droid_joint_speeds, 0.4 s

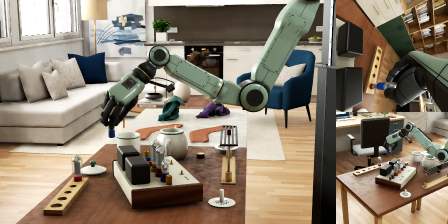R joints 22 21 99 17 -76 -65, 701 -196 212, 30 -41 -86, 82 57 1, 15, tips 20 38 148, 30 71 149, 8 73 150, -13 52 68. Torso joints 694. Base. Camera 1220 1371 548, -41 -89 -18, -91 42 -1

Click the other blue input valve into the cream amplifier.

[0.25, -0.45, 0.50, 0.23, -0.16, -0.23, 1.00, 0.000, 0.000, 0.000, 0.000, 0.000, 0.000, 0.000, 0.000, 0.000, 0.000, 0.000, 0.000, 0.000, 0.000, 0.000, 0.000]
